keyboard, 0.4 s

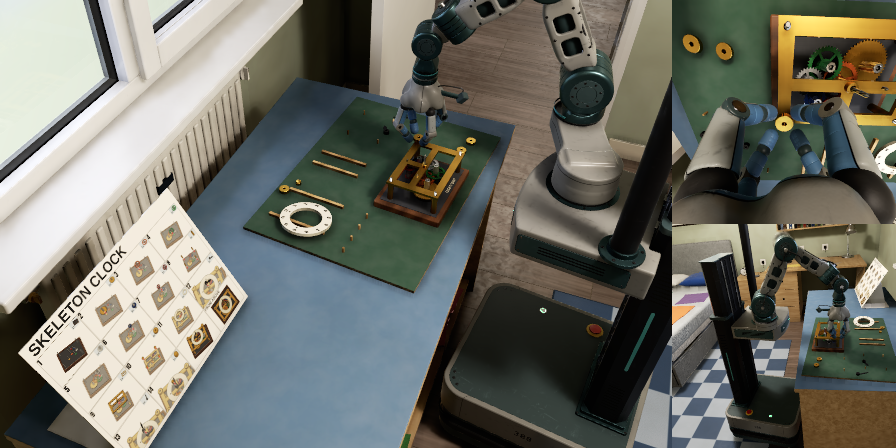R 206 1028 1385, 0 100 0, -94 0 -33, 32, tips 0 -25 157, 26 0 157, 0 25 157, -25 0 157. Base. Camera 1139, 0 70 72, 100 0 0

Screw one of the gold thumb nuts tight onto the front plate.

> q44 x1
